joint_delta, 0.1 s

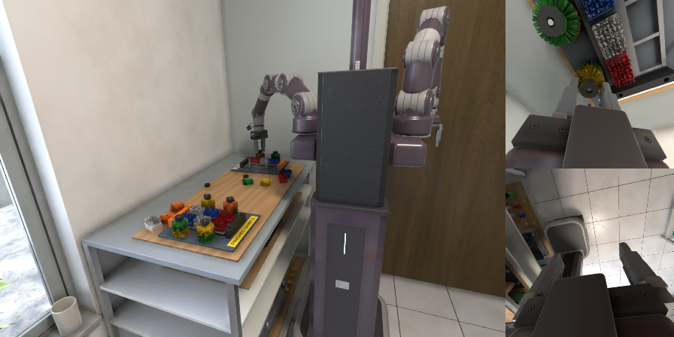R joints 20 6 28 126 0 20 -20, 307 -277 191, 0 0 -100, 0 -100 0, 94. L joints 44 57 20 57 0 46 -170, 432 546 88, 0 0 -100, -82 58 0, 37. Torso joints 784. Base. Camera -1042 -30 494, 87 37 -31, 38 -92 -5

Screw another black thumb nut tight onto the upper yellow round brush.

L500501500499500501501505 B500500500
